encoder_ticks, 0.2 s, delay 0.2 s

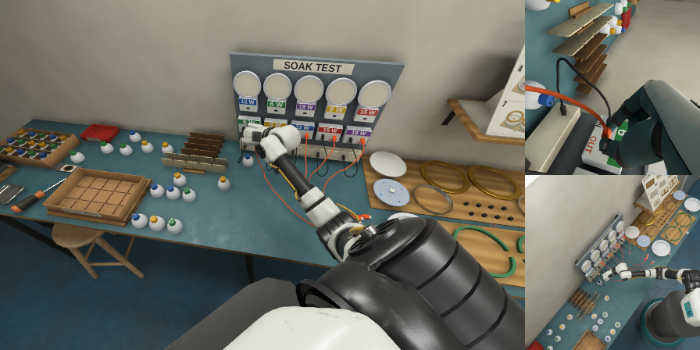R joints 15 26 93 30 -45 -71, 600 -411 168, 64 -51 -58, 62 78 1, 1, tips 15 36 124, 15 59 126, 6 45 63, -10 43 56, -22 42 51. Torso joints 438. Base. Head -36 50. Camera 54 -50 717, 52 -38 -77, -59 -81 0
2219,2347,3105,2392,1540,1245,1,15,36,124,15,59,126,6,45,63,-10,43,56,-22,42,51,438,0,0,2048,1638,2614

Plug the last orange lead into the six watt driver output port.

2316,2292,2946,2320,1599,1242,0,17,54,118,19,41,119,6,45,63,-10,43,56,-21,42,51,438,0,0,2048,1638,2614
